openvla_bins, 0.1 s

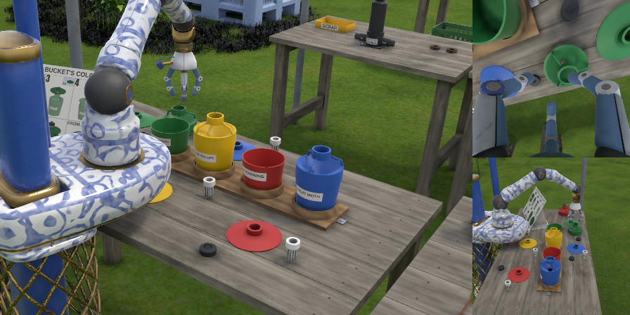R -176 -214 2049, -3 90 43, -11 -43 89, 63, tips 0 -40 146, 34 19 146, -35 20 147. Base. Camera 875, 4 -90 -44

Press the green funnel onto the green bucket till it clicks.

124 129 139 128 130 129 114 128 128 128 128 128 128 128 128 128 128 128 128
